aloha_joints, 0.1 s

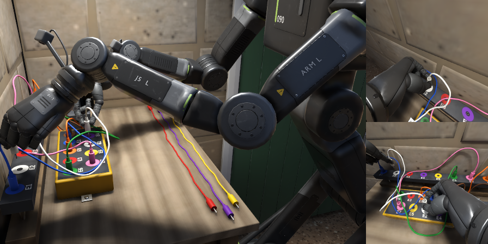R joints 27 12 -19 89 35 -63 34, 562 -74 117, 2 60 -80, 100 -4 0, 2, tips 15 36 124, 16 59 126, 7 45 63, -10 43 56, -22 42 51. L joints 46 5 -32 72 -10 -75 100, 679 119 167, 50 -32 -80, -54 -84 0, 1, tips 15 -36 124, 16 -59 125, 7 -45 63, -10 -43 56, -22 -41 51. Torso joints 370. Base. Camera 465 724 460, -18 -90 -41, -98 19 2
[0.797, 0.089, -0.565, 1.261, -0.172, -1.308, 1.737, 0.01, 0.015, -0.036, 0.124, 0.016, -0.059, 0.125, 0.007, -0.045, 0.063, -0.010, -0.043, 0.056, -0.022, -0.041, 0.051, 0.479, 0.216, -0.324, 1.557, 0.612, -1.100, 0.585, 0.02, 0.015, 0.036, 0.124, 0.016, 0.059, 0.126, 0.007, 0.045, 0.063, -0.010, 0.043, 0.056, -0.022, 0.042, 0.051, 0.370, 0.000, 0.000, 0.000]

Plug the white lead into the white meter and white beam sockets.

[0.781, 0.084, -0.569, 1.228, -0.190, -1.264, 1.752, 0.00, 0.017, -0.050, 0.119, 0.018, -0.045, 0.120, 0.007, -0.045, 0.063, -0.011, -0.043, 0.056, -0.021, -0.041, 0.051, 0.465, 0.211, -0.326, 1.526, 0.610, -1.057, 0.564, 0.00, 0.016, 0.050, 0.120, 0.018, 0.044, 0.121, 0.007, 0.045, 0.063, -0.010, 0.043, 0.056, -0.021, 0.042, 0.051, 0.370, 0.000, 0.000, 0.000]
